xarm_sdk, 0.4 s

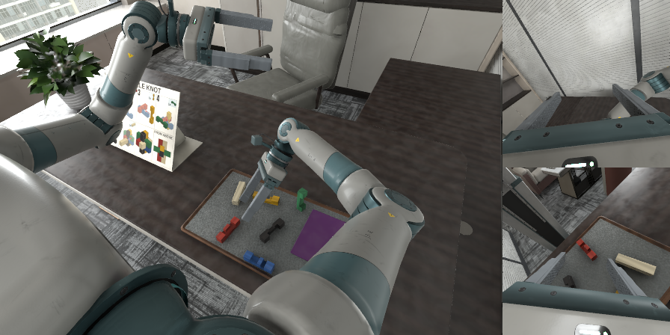R 482 37 80, -63 29 -72, 71 57 -40, 102. L 624 28 506, 48 -85 -21, -87 -44 -21, 128. Base. Camera 98 -269 746, 57 40 -72, 51 -86 -8
right.set_servo_cartesian([481.8, 37.2, 79.7, -150.8, -34.6, 111.1])
right.set_gripper_position(675)
left.set_servo_cartesian([624.1, 27.6, 506.3, -135.7, -72.8, -106.1])
left.set_gripper_position(850)
base.move(0.0, 0.0, 0.0)

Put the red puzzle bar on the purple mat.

right.set_servo_cartesian([483.0, 56.8, 66.6, -170.7, -47.8, 157.0])
left.set_servo_cartesian([624.0, 28.0, 506.2, -135.6, -72.7, -106.3])
